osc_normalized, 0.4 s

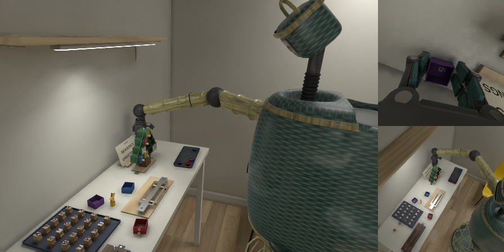R 946 -435 35, 0 0 -100, -25 97 0, 60. Base. Camera 106 846 722, 35 -87 -34, -92 -38 3

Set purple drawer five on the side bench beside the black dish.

[0.002, 0.004, -0.004, 0.000, 0.000, 0.000, 0.20, 0.000, 0.000, 0.000]
